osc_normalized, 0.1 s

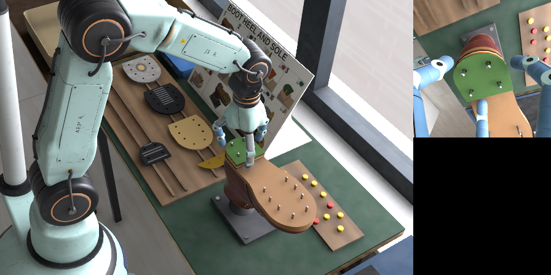R 388 -32 1020, 1 -1 -100, 65 -76 1, 87, tips 0 -51 147, 44 25 147, -45 26 147. Base. Camera -129 -738 1947, 35 60 -72, 86 -50 1

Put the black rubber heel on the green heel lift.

[0.000, 0.000, 0.034, 0.000, 0.000, 0.000, -0.26, 0.000, -0.010, 0.000, 0.010, 0.004, 0.000, -0.004, 0.009, 0.000, 0.000, 0.000, 0.000]
